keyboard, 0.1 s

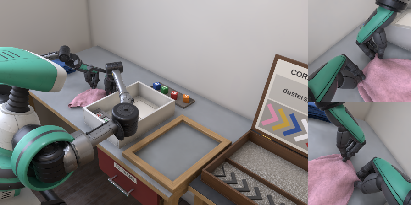R -212 848 1338, -16 99 -1, -6 0 100, 2, tips 15 36 125, 22 54 127, 1 52 127, -12 47 122, -28 49 109. L -286 843 1378, 9 99 -13, -84 0 -55, 0, tips 13 -48 122, 21 -46 124, 3 -48 125, -12 -47 122, -28 -48 109. Base. Camera 873, 1 56 83, 100 -2 0

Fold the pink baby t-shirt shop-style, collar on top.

R> r2 x2 L> r1
